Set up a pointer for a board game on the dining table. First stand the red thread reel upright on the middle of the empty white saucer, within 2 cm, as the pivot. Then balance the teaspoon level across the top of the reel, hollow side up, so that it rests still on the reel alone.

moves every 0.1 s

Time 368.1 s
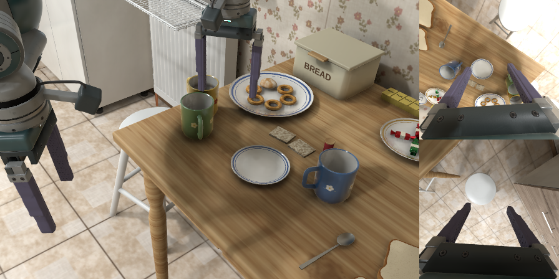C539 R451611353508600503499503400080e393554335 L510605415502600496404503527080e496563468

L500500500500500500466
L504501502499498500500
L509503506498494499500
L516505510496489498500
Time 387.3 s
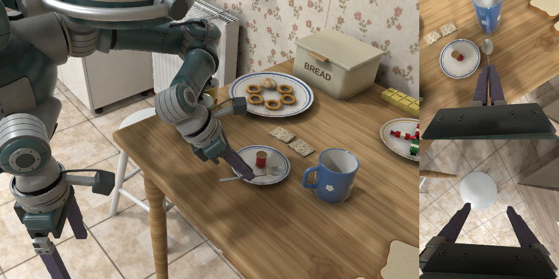C539 R451643353508600503499504400080e393587335 L523652415559580512522499402004e496602462

L500499557501497501500
L510503552
L513510537500498500500
L510513522
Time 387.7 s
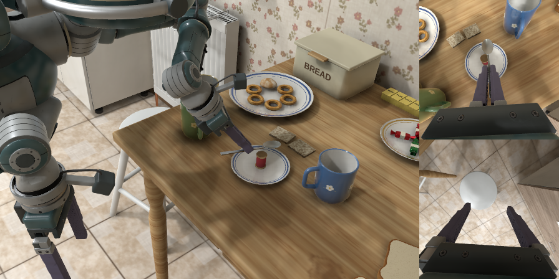C539 R451643353508600503499504400080e393587335 L525653435558580515524500403004e490592480

L506511508
hold
hold
L500500500
hold
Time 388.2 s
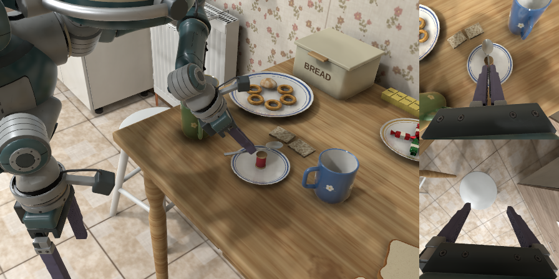C539 R451643353508600503499503400080e393587335 L527656437558580515525500403004e489591481

L500502500
L500507500
L500510500
L500509500
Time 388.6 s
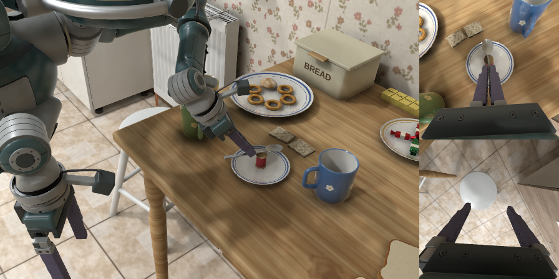C539 R451643353508600503499503400080e393587335 L527658437559580515525500403004e489592481

L500505500500500500518
hold
hold
hold
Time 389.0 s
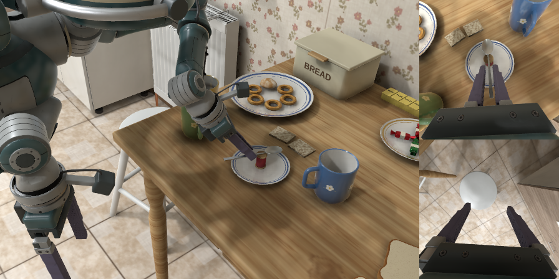C539 R451643353508600503499503400080e393587335 L527659437558580515525500403019e490592480

hold
L500500500
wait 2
L498491500
L496480499500500500533
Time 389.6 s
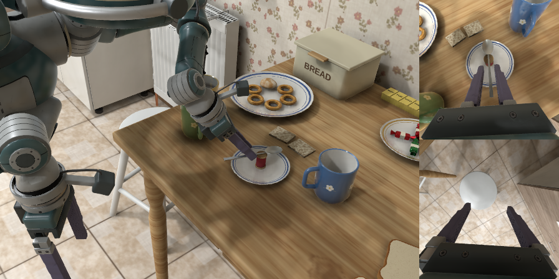C539 R451643353508600503499503400080e393587335 L527658437558580515525500403022e490592481

L493465498
L489455496
L485449496
L483450496
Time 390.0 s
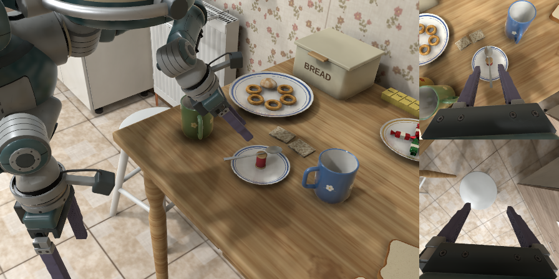C539 R451643353508600503499503400080e393587335 L522640435559580514525499403043e488589482

L486459497
L490471497
L494484498
hold
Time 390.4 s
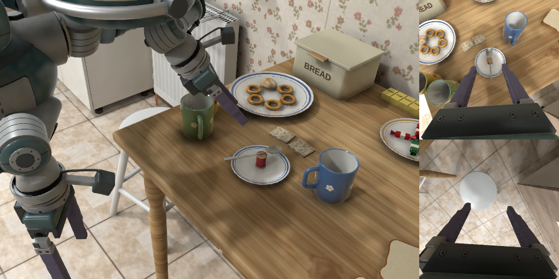C539 R451643353508600503499503400080e393587335 L518630435558580515525500403055e489588481

hold
hold
hold
hold
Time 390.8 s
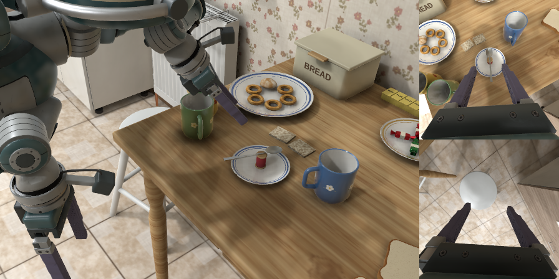C539 R451643353508600503499503400080e393587335 L518630435558580515525500403055e489589481

hold
hold
hold
hold
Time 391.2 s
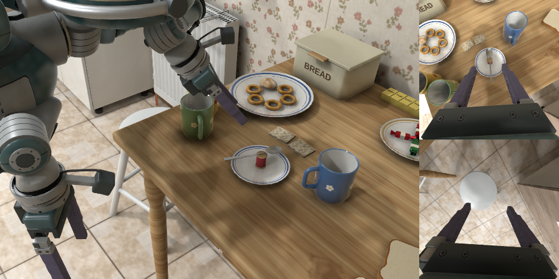C539 R451643353508600503499503400080e393587335 L518630435558580515525500403055e489589481

done
